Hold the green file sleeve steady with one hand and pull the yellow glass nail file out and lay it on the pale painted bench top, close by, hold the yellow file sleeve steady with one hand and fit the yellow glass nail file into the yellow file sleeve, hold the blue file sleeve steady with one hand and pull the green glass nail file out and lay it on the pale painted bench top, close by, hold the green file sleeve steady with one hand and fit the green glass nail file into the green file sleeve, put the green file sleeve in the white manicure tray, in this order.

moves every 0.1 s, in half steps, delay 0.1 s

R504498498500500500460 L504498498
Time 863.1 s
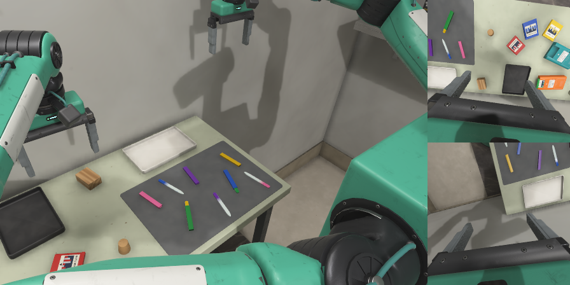C539 R518592474500600500420500441110e610551460 L435607368500600501420501440110e448567276

R498506483500502500460
R492516457500506500460
R486528431500508500460
R481534411500510500460
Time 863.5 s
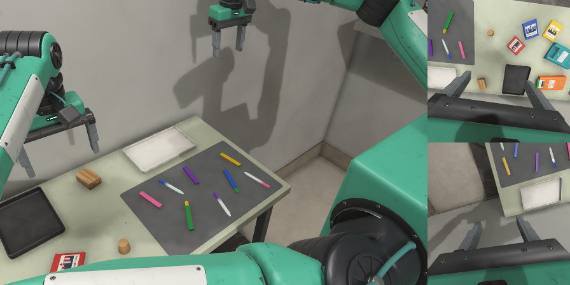C539 R516596466500600500417500444050e609552460 L435607368500600501420501440110e448567276

R477540398500512500477
R476542396500514500500
R478544395498514501500e463502484
R476544392498512501500
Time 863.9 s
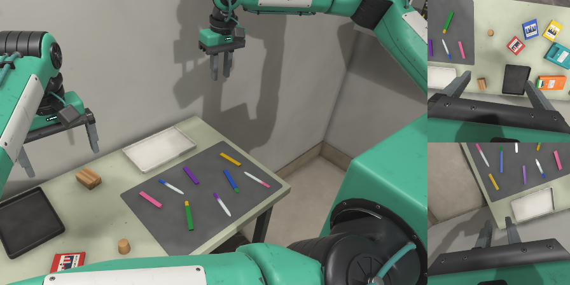C539 R511604447500600500413500451027e604552459 L435607368500600501420501440110e448567276

R477542393500512500500
R476544392500514500500
R477544393498514501500
R475544394499512503500
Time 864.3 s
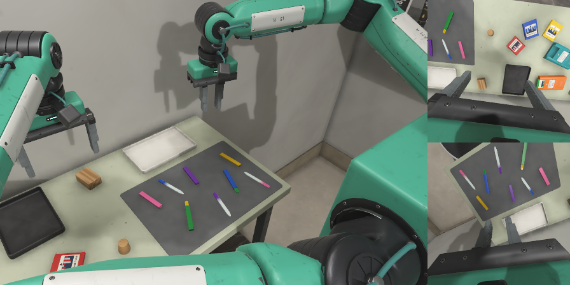C539 R504615421501600500408501461027e592553452 L435607368500600501420501440110e448567276

R477544393499512503500e440508460 L503496501
R477542393500514500500
R477542393500514500500
R475544394500512500500
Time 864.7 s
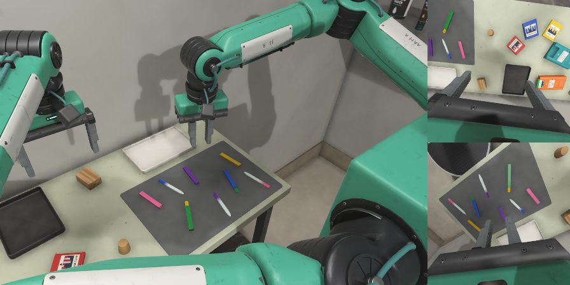C539 R499624401500600500405501469027e582554445 L435607368500600501420501440110e448567277

R476544396498512501500
R476544396498514501500
R480550414499512503500
R487560437501508502500
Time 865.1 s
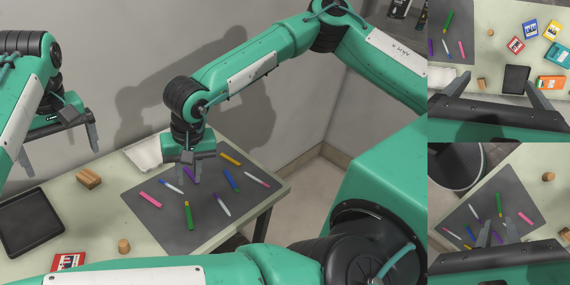C539 R493634379501600500402501478027e569558433 L435607368500600501420501440110e448567277

R495556467e475526477
R501546488e486522489
R504526498e495514498
R504510500
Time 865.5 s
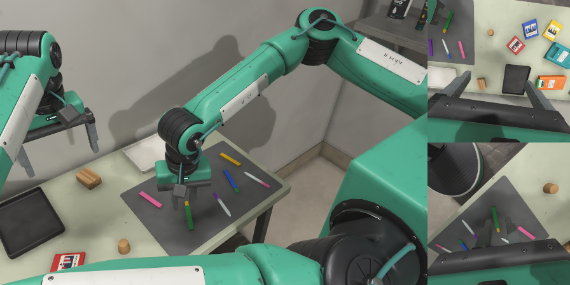C539 R492646373500600500402500481027e562564427 L435607368500600501420501440110e448567277

R502500499
hold
hold
hold
hold
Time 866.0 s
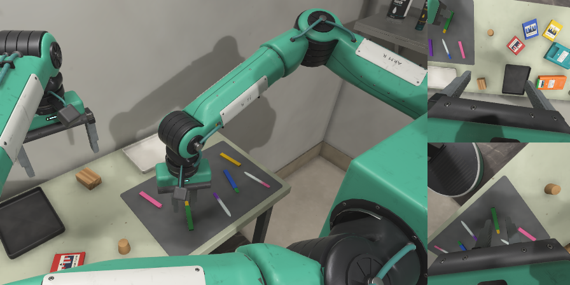C539 R492646373500600500402500481027e562564427 L435607368500600501420501440110e448567277

R506496499
hold
R504496500
hold
hold
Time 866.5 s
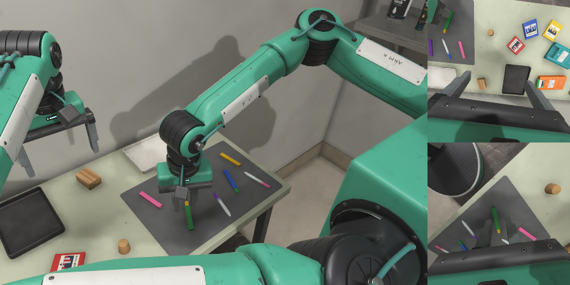C539 R492646373500600500402500481027e563564428 L435607368500600501420501440110e448567277

R508522503
R513548505
R517564507
R517564507
R514552506
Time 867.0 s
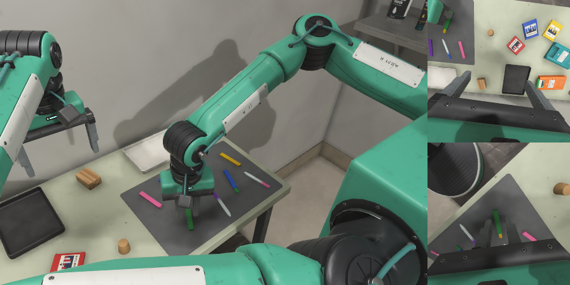C539 R494654374500600500402500481027e562568429 L435607368500600501420501440110e448567277

R511534504
R505516502
R503504501
hold
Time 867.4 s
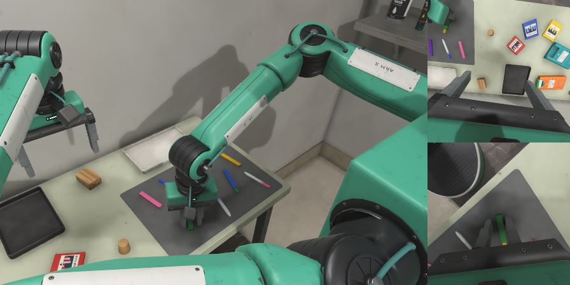C539 R496663375500600500402500481027e562572430 L435607368500600501420501440110e448567277

hold
R504500498
R502506499
R502510499
R502510499
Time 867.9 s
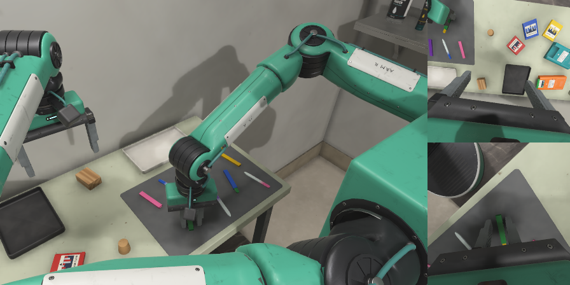C539 R496663375500600500402500481027e562573430 L435607368500600501420501440110e448567277

R503508501
R503508501
R502510499
R502510499
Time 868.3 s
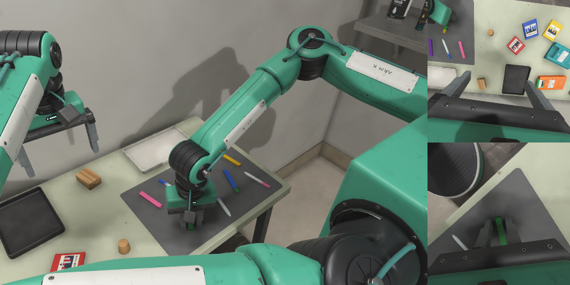C539 R496666375500600500402500481027e561575430 L435607368500600501420501440110e448566277

R502498499
hold
hold
R504498500
